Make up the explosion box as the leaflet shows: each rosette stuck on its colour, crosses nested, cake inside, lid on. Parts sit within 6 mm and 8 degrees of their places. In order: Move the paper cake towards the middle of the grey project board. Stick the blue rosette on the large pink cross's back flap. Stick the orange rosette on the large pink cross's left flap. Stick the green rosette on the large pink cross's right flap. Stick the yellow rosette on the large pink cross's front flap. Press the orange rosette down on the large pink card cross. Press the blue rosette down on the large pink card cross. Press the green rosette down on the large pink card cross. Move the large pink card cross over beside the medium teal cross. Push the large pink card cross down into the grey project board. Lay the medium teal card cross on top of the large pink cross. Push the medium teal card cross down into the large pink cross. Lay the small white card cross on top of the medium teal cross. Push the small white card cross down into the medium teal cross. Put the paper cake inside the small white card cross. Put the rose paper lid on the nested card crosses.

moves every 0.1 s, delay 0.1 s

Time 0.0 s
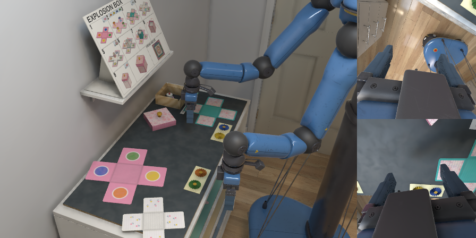C535 R516731574500600500512500599094e594679593 L545731454500600500512500599094e613695488

hold
R504500504
R510500509
R519501517
R528501525
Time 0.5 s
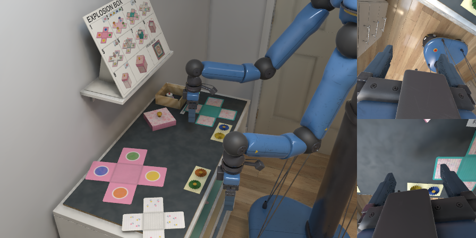C535 R521731578500600500512500599094e598683595 L545731454500600500512500599094e613695488

R535501531
R539502535
R540502537
R540502537
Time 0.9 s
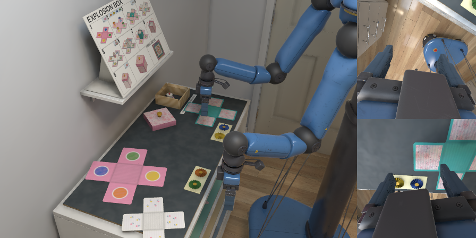C535 R537732593500600500512500599094e615692602 L545731454500600500512500599094e613695488

R540502536
R541502537
R541502537
R540502537
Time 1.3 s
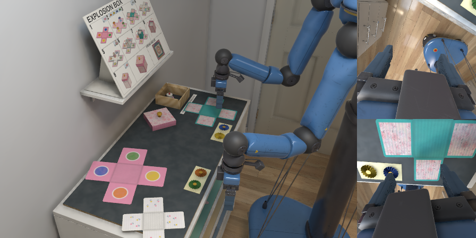C535 R553733607500600500512500599094e628696606 L545731454500600500512500599094e613695488

R540502537
R540503537
R540503537
R540502537
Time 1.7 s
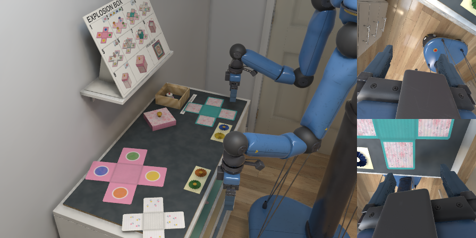C535 R574734625500600499512501599094e647699606 L545731454500600500512500599094e613695488

R540502537
R540502538
R538502536
R535502533
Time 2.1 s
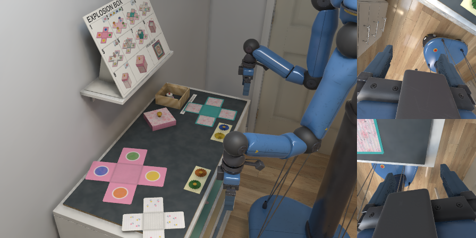C535 R591734641499600499512501599094e656698601 L545731454500600500512500599094e613695488

R528502527
R520502519
R511501511
R504500505
